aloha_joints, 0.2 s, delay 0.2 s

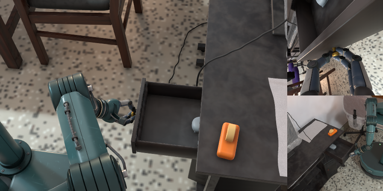R joints -38 -80 88 75 105 -50 125, 161 462 39, 65 34 -67, -25 -74 -62, 0, tips 0 -10 122, 10 8 123, -10 1 121. Torso joints 617. Camera 314 -127 1138, -10 51 -85, 99 14 -3
[-0.659, -1.403, 1.541, 1.305, 1.835, -0.873, 2.181, 0.00, 0.000, -0.010, 0.122, 0.010, 0.008, 0.123, -0.010, 0.001, 0.121, 0.617]

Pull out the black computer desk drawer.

[-0.656, -1.417, 1.535, 1.315, 1.833, -0.875, 2.187, 0.04, 0.000, -0.013, 0.122, 0.010, 0.011, 0.123, -0.010, 0.004, 0.122, 0.618]
